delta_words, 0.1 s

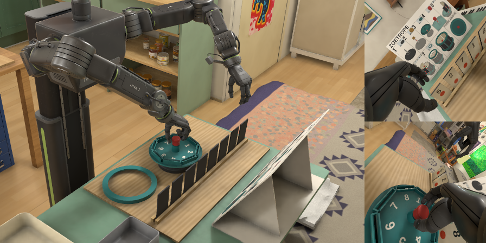R 10 833 1229, -1 100 -1, 87 2 49, 34, tips 12 16 105, 20 62 105, 5 63 105, -8 34 55, -18 33 49. L 223 747 1369, 0 100 0, -63 0 78, 40, tips 13 -13 105, 20 -65 106, 5 -65 106, -9 -34 55, -18 -33 50. Base. Camera 943, 2 53 85, 100 -4 0

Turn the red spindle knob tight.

R right 2 away 1 ccw 19t500501500i500499500r500500500l500500502 L right 0t500500500m500500500r500500500l500500500
